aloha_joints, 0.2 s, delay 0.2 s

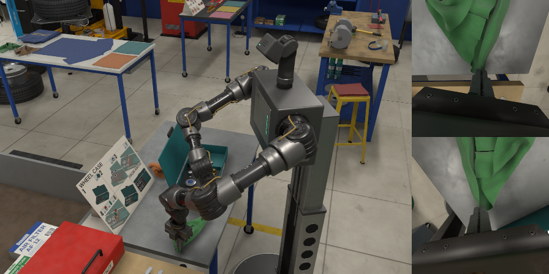R joints 70 -8 -118 87 -64 -19 -43, 368 28 890, 1 0 -100, 75 -66 0, 2. L joints 70 20 -108 77 -62 -13 15, 512 182 885, 0 0 -100, -74 67 0, 3. Torso joints 932. Base. Camera 557 1325 2168, -12 -83 -54, -99 15 -2
[1.219, 0.347, -1.878, 1.350, -1.080, -0.233, 0.261, 0.02, 1.229, -0.147, -2.064, 1.517, -1.109, -0.323, -0.750, 0.02, 0.932, 0.000, 0.000, 0.000]

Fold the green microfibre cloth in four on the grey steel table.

[1.319, 0.356, -1.835, 1.433, -1.190, -0.182, 0.286, 0.03, 1.331, -0.127, -1.966, 1.654, -1.230, -0.267, -0.566, 0.00, 0.932, 0.000, 0.000, 0.000]
